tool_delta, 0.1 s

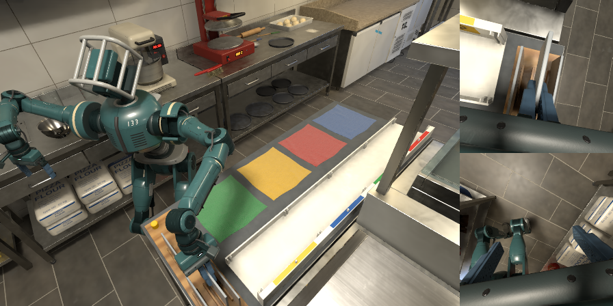R -858 692 745, 0 100 0, -98 0 18, 110. L -122 739 311, 26 91 -33, -78 0 -63, 5. Base. Camera 876, -6 65 75, 100 9 0

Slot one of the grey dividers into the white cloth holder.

R500500500 L507482493500500500495 B500500500
